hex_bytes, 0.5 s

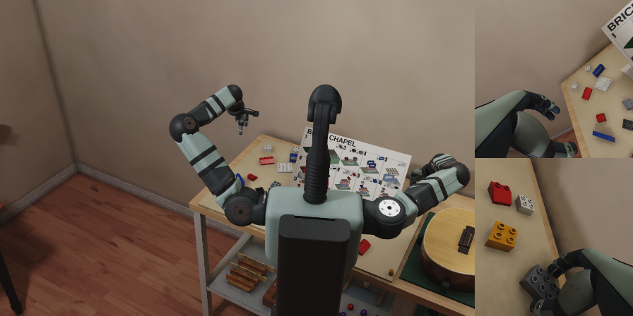R 702 1302 1599, 1 100 0, -11 0 99, 46, tips 13 10 104, 20 68 106, 5 69 105, -9 34 56. L -2 1003 1606, 0 100 0, -22 0 -97, 45, tips 12 -10 104, 20 -68 105, 5 -68 105, -9 -34 55. Base. Camera 1335, -1 58 81, 100 2 0

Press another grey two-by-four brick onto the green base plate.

7FD7FF8078008008009237FE8557FD8007BE8008007BE800800800800800800800800800800702800800800800800800800800800800800800800800800
